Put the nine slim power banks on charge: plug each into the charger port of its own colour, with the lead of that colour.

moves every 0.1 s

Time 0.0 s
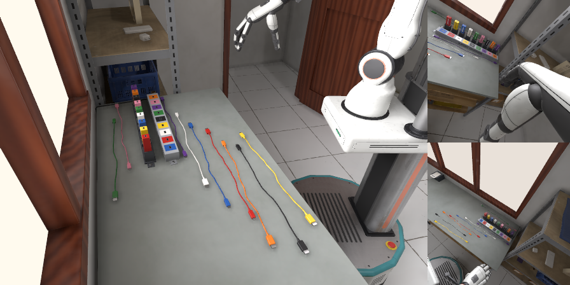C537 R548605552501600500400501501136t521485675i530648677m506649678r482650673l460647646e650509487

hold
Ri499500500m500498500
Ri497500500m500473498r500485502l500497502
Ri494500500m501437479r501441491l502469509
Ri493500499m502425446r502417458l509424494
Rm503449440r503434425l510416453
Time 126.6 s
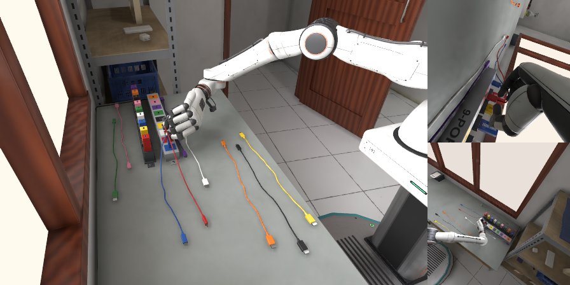C537 R457647457411535471531500405008t524545655i525587657m509562604r486557590l470555582e578567459

Ri500501500r500500503l500501502
Rr500500503
hold
R499500498500500500500t500503500i500498501
R499499499500495500500t501503499i500498500
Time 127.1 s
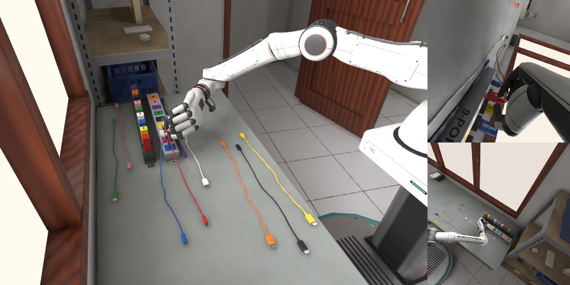C537 R457646456412535469533499405005t524547655i525585656m509562605r486557594l470555584e578568459

R499499499500491501500t502511496i502491496m500500497r500500497l501500498
R500499499500493501500t502519491i503483491m500499495r500500496l501501496
R501499499500497500500t502519491i503483491r500500496
Rt502511496i502490496m500500495r500500496l501501496
Rt501506498i501494498m500500495r500500496l501501497
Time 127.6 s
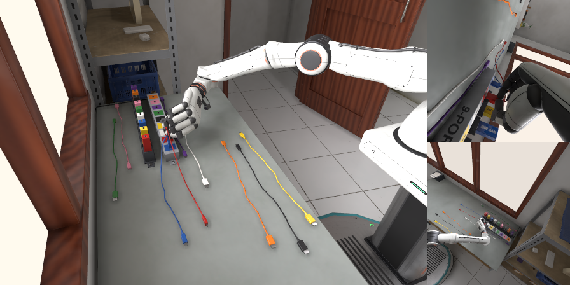C537 R457646456415535462541499409000t525557652i527577653m509562598r486557588l470557579e577579460

Rt502511496i502489496m500500496r500501496l501501497
Rt502517491i503483491m500500496r500501496l500501497
Rt503521489i504480489m500500496r500501496l500501497
Rm500500496r500501496l500501497
Ri504480488m500501497r499501497l500501497
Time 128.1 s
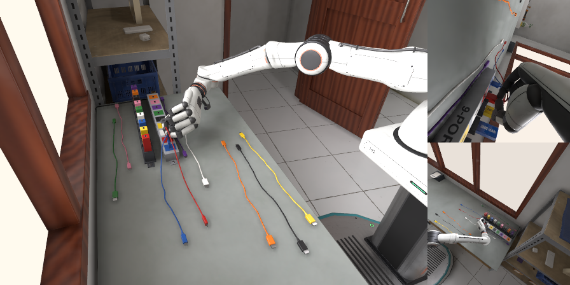C537 R456646456414535462541499409000t525558652i527577654m510562591r486559582l470559574e577579460

Rt503521488i504479488m500502498r499501497
Rm500502498r499502498l500501499
R502500500
R502501501
R502503502
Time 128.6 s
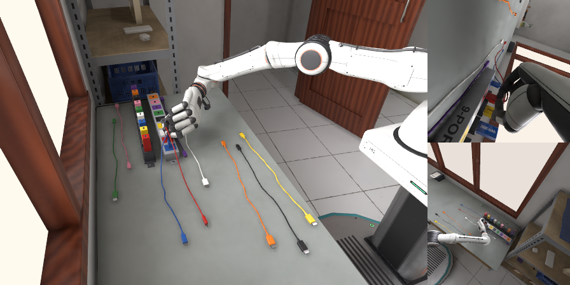C537 R457646456414535462541499409000t524558653i527577655m510564589r485560580l469560572e577579460

R502505502
R502506501
R502507501
R502508501
R502508501
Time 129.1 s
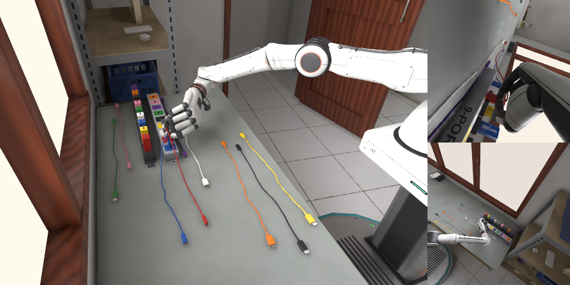C537 R457647456414535462541499409000t524558653i527577655m510564589r485560580l469560572e577580460

R502508501
hold
hold
R502506500t504520489i504480488m500500501r500501500
R502503500t502510494i502489494m500499506r500499505l501499502
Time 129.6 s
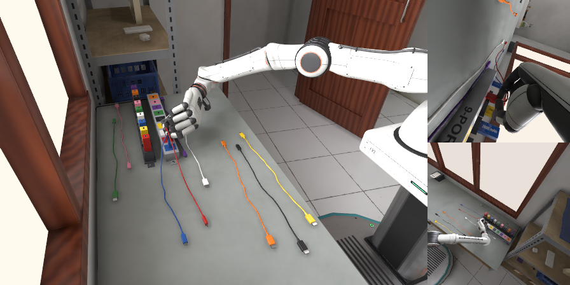C537 R457647456414535462540499409000t524558653i526577655m510564590r486561580l469560573e577580460

R502502500t501497500i500501500m499499508r500497511l501498506
R502501500t500492502i499507502m499499509r500498508l501497506
R502500500t500492502i498507502
Rt500494502i499506502m500500503r500500503l500499502
R503498500t500498501i499503501m500500503l500500502
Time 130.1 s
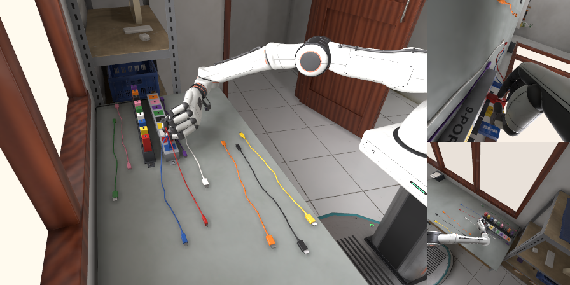C537 R457648456415535462541499409003t524549655i525585657m509562600r486558591l469556580e577580460

R505497501i500501500m500500503r500500503l500500502
Rt500501499i500499499m500500503r500500503l500500502
Ri500498499m500500503r500499502l500500502
Rm500500503l501500502
hold
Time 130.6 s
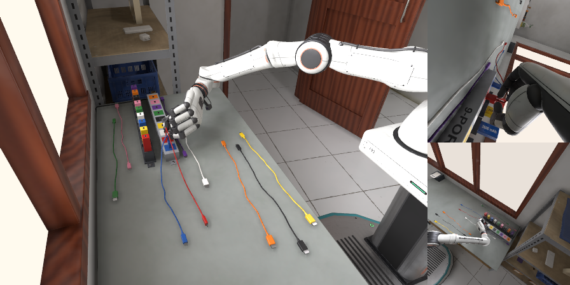C537 R458647457414535462541499409002t524550654i525585657m509562605r486557594l469556583e578578461

R502498499i500499500l501499501
R505497501l500499501
R509495503
R519487507
R527476510500501499500t500497501i500503500l501500501
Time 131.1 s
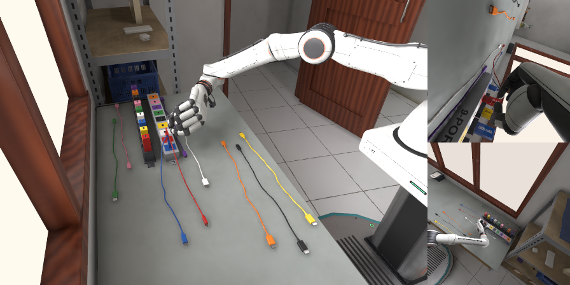C537 R462645458414535462540499409002t524550654i525584657m509562605r486557594l469555584e579571462

R529470508498504495500t500493501i499506500
R526471501496507491500
R518481494496509488500t500496500
R512490490495510486500
R509496487495510486500
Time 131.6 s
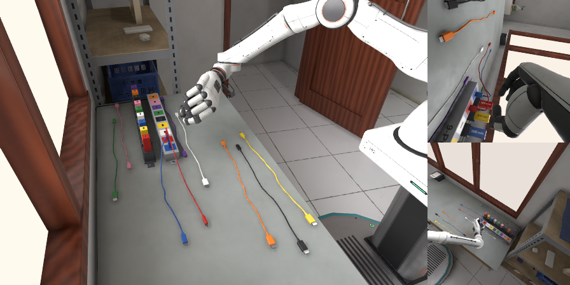C537 R474634458417549473523486404012t524543655i525590657m509562606r486557594l470555585e586545460

R508496488495510487500
R509496488495511486500
R509497488495511486500
R508496488496511487500
R508496489496511487500
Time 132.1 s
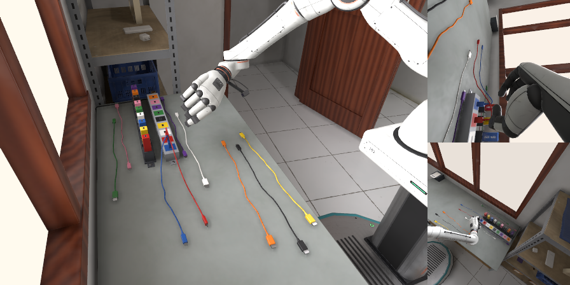C537 R478634453427567485497475403012t524543655i525590657m509562606r486557594l470555585e590532454

R508496489495511486500
R508497488495510486500
R508496488496511487500
R508496489496511487500
R508497488495511486500
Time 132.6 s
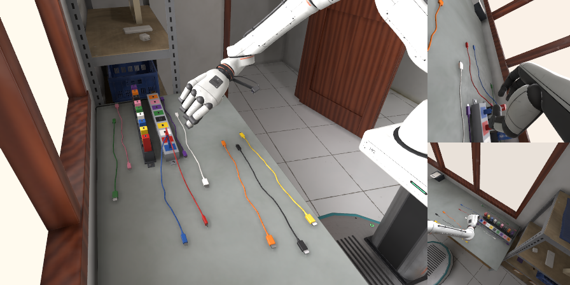C537 R483634447445583491470470409012t524543655i525590657m509562606r486557594l470555585e594523447

R507498488495511486500
R506499487496511487500
R505501486496511487500
R504503485496511487500
R504505484496511486500
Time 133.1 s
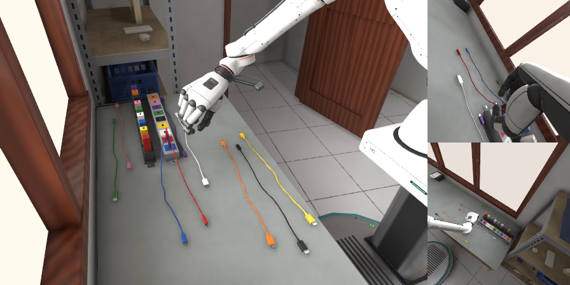C537 R486636440467594493444474421012t524543655i525590657m509562606r486557594l470555585e595518441

R504505484496511487500
R504505483495511487500
R504505483495511487500
R503505484496511487500
R503505484496511487500
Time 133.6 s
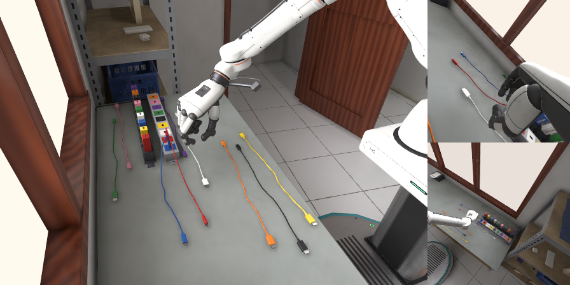C537 R489640431490599489423485437012t524543655i525590657m509562606r486557594l470555585e594518435

R504506484496512487500
R504506484495512488500
R504506484495511488500
R504510486495511487500
R503515488495512487500
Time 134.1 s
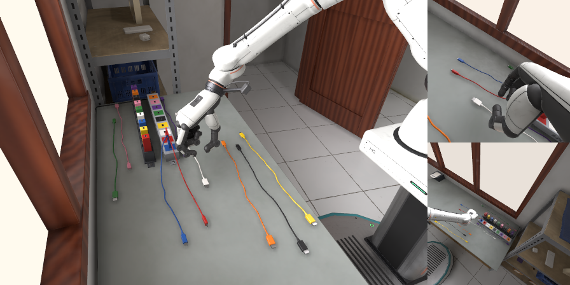C537 R491645422511597480410502457012t524543655i525590657m509562606r486557594l470555585e591519432

R502522492496512487500
R502526494496511488500
R501521497497508492500
R501512500499504495500
R501504500
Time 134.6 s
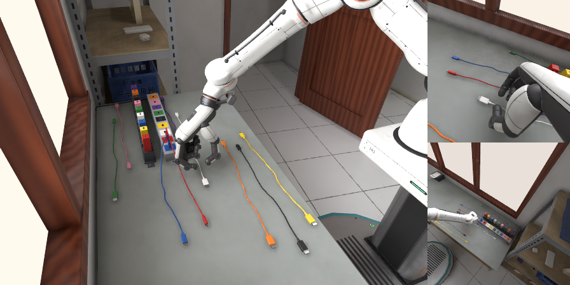C537 R492655420524593472406515470012t524543655i525590657m509562606r486557594l470555585e585527432

R501501500
hold
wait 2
R501498499
R501498498 B500499500
R501499496 B499497500
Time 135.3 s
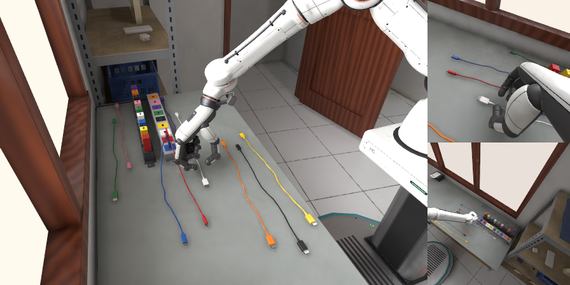C537 R492655420524593472406515470012t524543655i525590657m509562606r486557594l470555585e584527432

R502500495 B499496500
R502499495 B499495500
R502499493 B499494500
R502499492 B498492500
R502499491 B498491499
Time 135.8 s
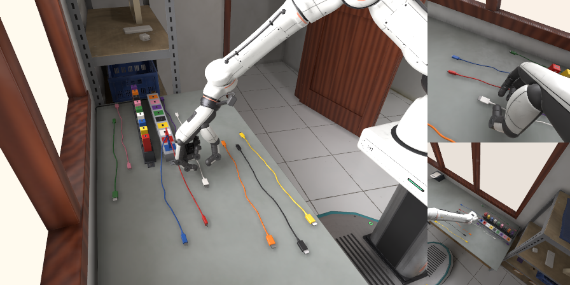C537 R493656420524593472406515470012t524543655i525590657m509562606r486557594l470555585e584526433

R502499490 B498490499
R502499489 B498490500
R502499488 B498489500
R502499487 B497488500
R502499486 B497487500
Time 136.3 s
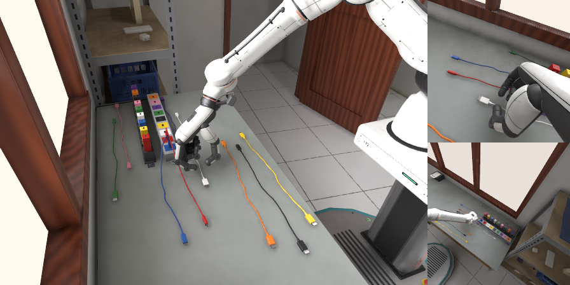C537 R492656420524593473406515470012t524543655i525590657m509562606r486557594l470555585e584525436

R503499486 B497486499
R503499486 B497486499
R503499485 B497485500
R503499484 B497484500
R502499483 B497484499
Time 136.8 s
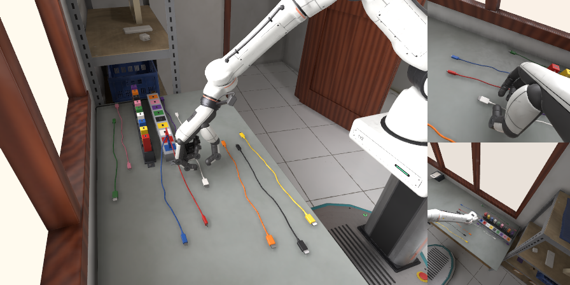C537 R492655420524593472406515470012t524543655i525590657m509562606r486557594l470555585e584523441

R502499483 B497484499
R503499484 B496484500
R503499483 B496483500
R503499483 B497483500
R502499484 B497484499
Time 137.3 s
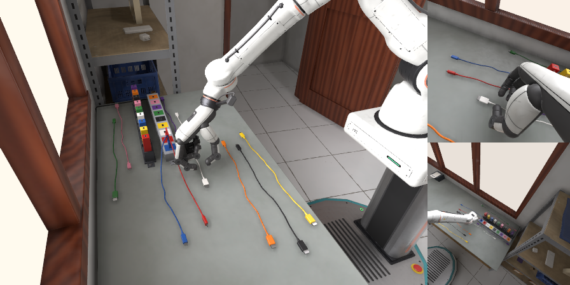C537 R492656420524593472406515470012t524543655i525590657m509562606r486557594l470555585e583522446

R503499483 B496484499
R503498483 B496484500
R503498483 B497483500
R503500484 B497484499
R503500485 B497485499
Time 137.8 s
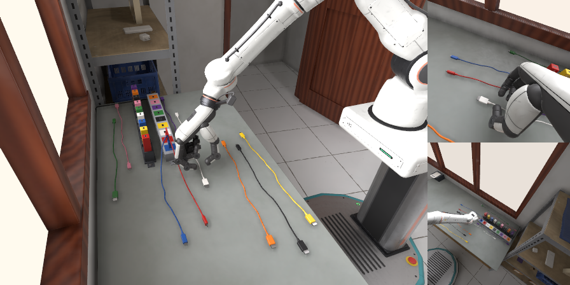C537 R492656421524593473406515470012t524543655i525590657m509562606r486557594l470555585e582521451

R503499485499500500500 B497486500
R502498485 B497486500
R502499486 B497486500
R502499487 B497487500
R502499489 B498488500
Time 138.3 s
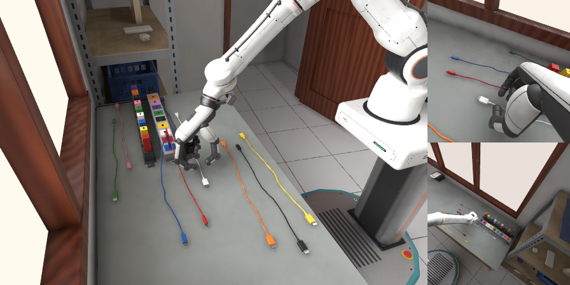C537 R492656420524593472406515470012t524543655i525590657m509562606r486557594l470555585e582521455

R502499489 B498489499
R502499490 B498490499
R503499491 B498491500
R502499492 B498492500
R501499493 B498493500
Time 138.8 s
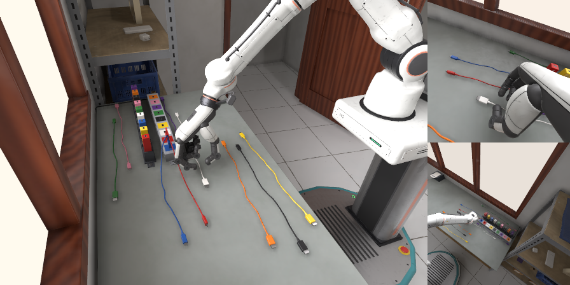C537 R492656421524593472406515470012t524543655i525590657m509562606r486557594l470555585e582521458

R501499494 B499494500
R502499495 B499495500
R501499497 B499496500
R501499498 B500497500
hold
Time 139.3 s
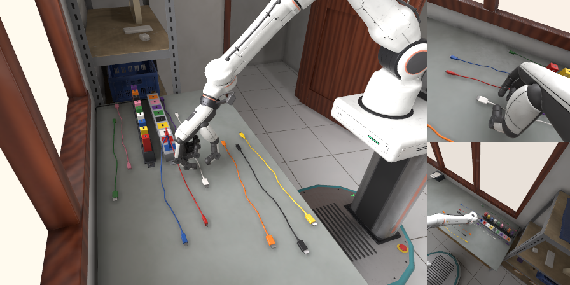C537 R492655421524593472406515470012t524543655i525590657m509562606r486557594l470555585e581521459

hold
hold
hold
R503501493
R506504485500501500500
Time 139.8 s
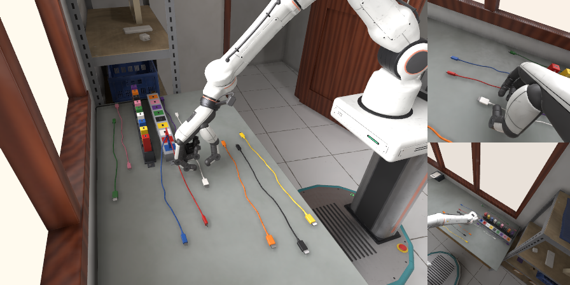C537 R492656419524593472406515470012t524543655i525590657m509562606r486557594l470555585e581521459

R509509478
R509511477500501500500
R506511485
R502510495500501500500
R501506500
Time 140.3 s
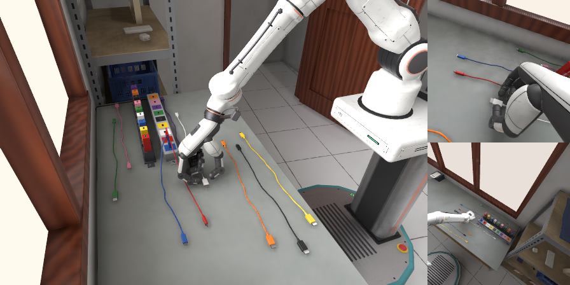C537 R495662411524593472405516472012t524543655i525590657m509562606r486557594l470555585e580523454

hold
R501498500
hold
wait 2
R500499501
R500500502
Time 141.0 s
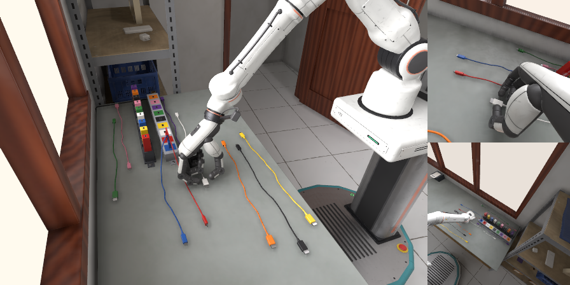C537 R495662411524593472405516472012t524543655i525590657m509562606r486557594l470555585e580523454

hold
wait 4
R502500501
hold
R502501501
hold
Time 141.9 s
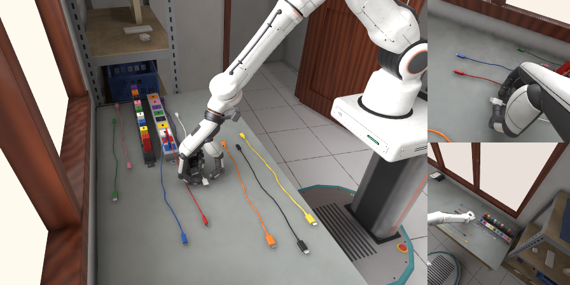C537 R495663411524593471405516472012t524543655i525590657m509562606r486557594l470555585e580523454

R501502500
R501502500
R501502500
R501501500
R501502501
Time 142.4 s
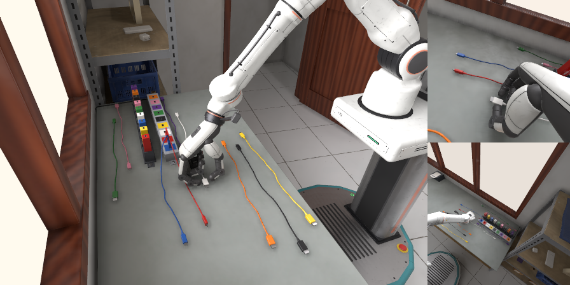C537 R495664411524593471405516472012t524543655i525590656m509562606r486557594l470555585e579524454

Ri500501500
R501499500
hold
hold
R501499501
hold
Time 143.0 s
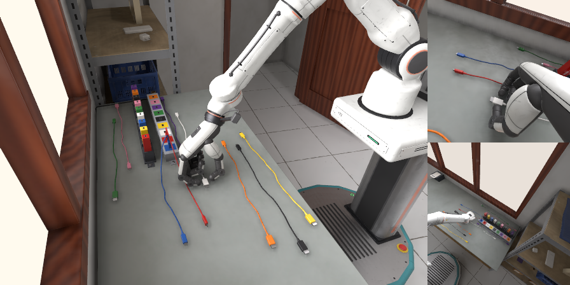C537 R495664411524593472405516472012t524543655i525590656m509562606r486557594l470555585e579524454

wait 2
R501498500t500503500i500498501
Rt500506500i500496501
Ri500495500
Ri501494500
R501499501t500502500i501494500
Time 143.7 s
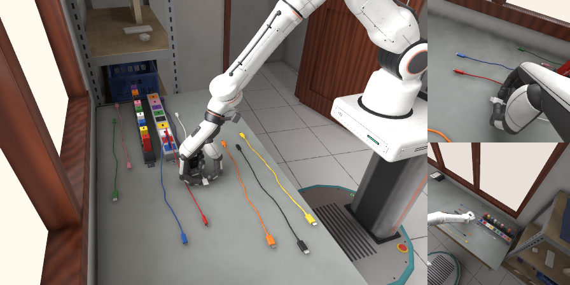C537 R495663411524593472405516472005t524548655i525586657m509562605r486557594l470555585e579524454

Rt500502500i501494500
Rt500503499i500494499
Rt500504499i500494499
Rt501504498i501495497m500500499r500500499l500500499
Rt502514493i503486492m500500496r500501496l500501497
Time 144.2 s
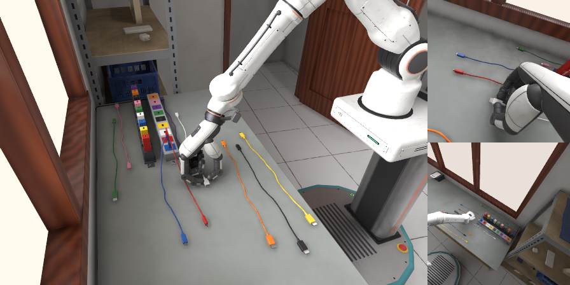C537 R495663411524593472405516472000t524549655i526581658m509562605r486557594l470555585e579524454

Rt503523487i505478485m500499495r500500496l501500496
Rt504526486i505476484m500500495r500500496l501501496
Rt504527485i505475483m500500495r500500496l501501496
R501497500m500500496r500500496l501501497
R501495500m500500496r500501496l500501497
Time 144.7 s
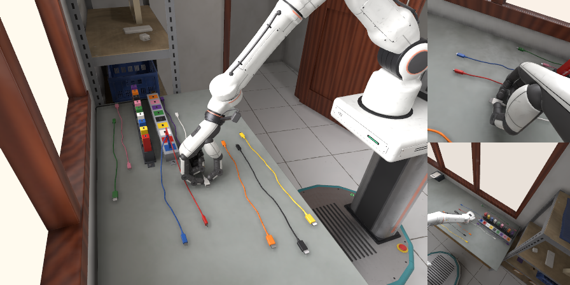C537 R495663411524593471405516472000t524549656i526580657m509562597r486557587l470557578e580524454

R501491500m500500496r500501496l500501497
R501487501i505475484m500500496r500501496l500501497
R501482501m500501496r500501496l500501497
R501481501
R500487500t504528484m500502498r499502498l500501498
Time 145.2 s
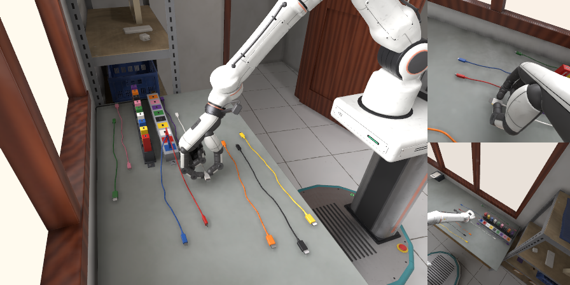C537 R496656411524593471405516472001t524549656i526580657m509562591r486558581l469559573e583520455

hold
R501500500
Rt504528483m500500499r500502499
Rt503526485i505477486
R501498502498502499500t503523487i505479488
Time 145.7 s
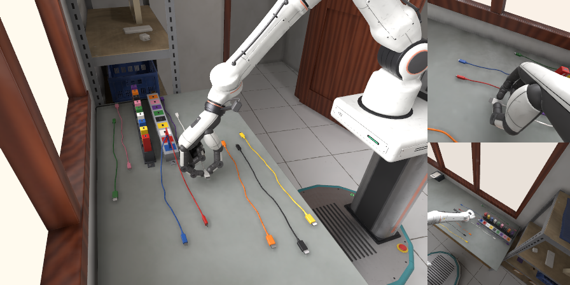C537 R495655411524593472405516472001t524549656i526580657m509564589r486561580l469559572e583519455

R501497503497504497500t503521488i504481489
R501496505495508495500t502520489i503483490
R501495506493512493500t502519490
R502495508491513491500t502518490i503484491
R501494508491513491500t502517490i503485491
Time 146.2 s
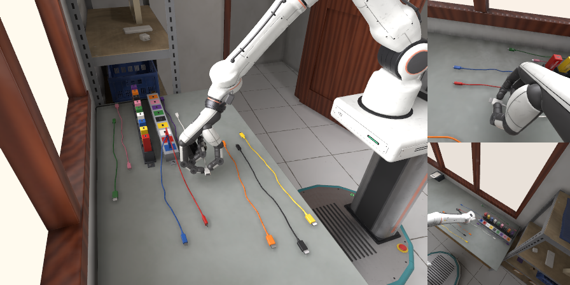C537 R496653413528586457404524486001t524549656i526580658m509564589r486561579l469559572e583519458

R501495508492514491500i503485492
R502495507492514491500t502517491i503486492
R502495507491513491500
R502494507491513492500t502516492
R502495507491514492500
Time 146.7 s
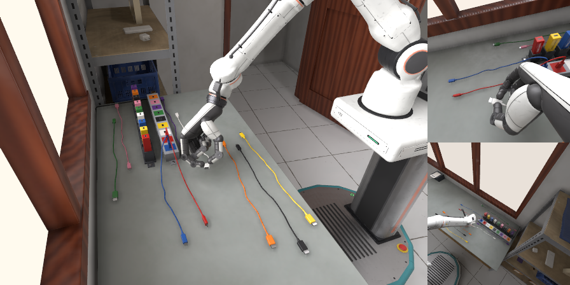C537 R496650416527573437408539506001t524549656i526580658m509564589r486561579l469559572e583519462

R503494507491514493500
R502494508490514494500
R503495508490514494500
R503495507490514495500
R503495507490514495500
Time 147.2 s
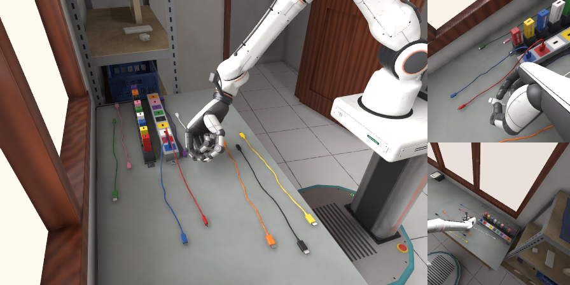C537 R497646419515557419417552521001t524549656i526580658m509564589r486561579l469559572e585517465

R502495507490514495500
R502494507490515496500
R503495506491515496500
R504496505491516495500
R503496504492516495500
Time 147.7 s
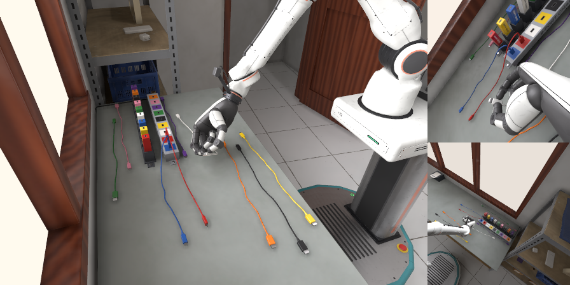C537 R497643421494541409430564533001t524549656i526580658m509564589r486561579l469559572e587515467

R502496504493516496500
R502496503493516496500
R503497502493516495500
R503495502495516496500
R503495503499515498500
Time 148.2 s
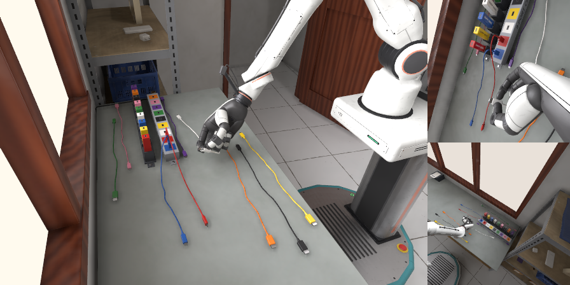C537 R496641423468531410448574544001t524549656i526580658m509564589r486561579l469559572e591511465

R502495503505507503500
R501496503510498506500
R500496502513492508500
R500497501513489508500
R500497501512488507500
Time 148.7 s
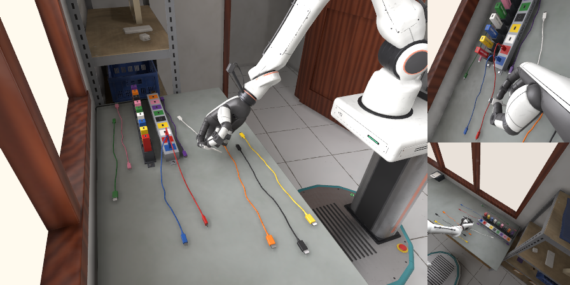C537 R496640425467543416439559553001t524549656i526580658m509564589r486561579l469559572e595508463

R500497501512488507500
R500497501512488508500
R500498501511488508500
R500498501510488507500
R500498501510488507500
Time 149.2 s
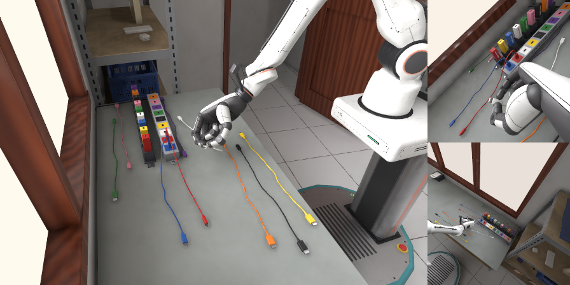C537 R496640425479556420422540548001t524549656i526580658m509564589r486561579l469559572e596508464

R500497501511487508500
R500497501511487508500
R500498501511488507500
R500498500511488507500
R501498500511487507500
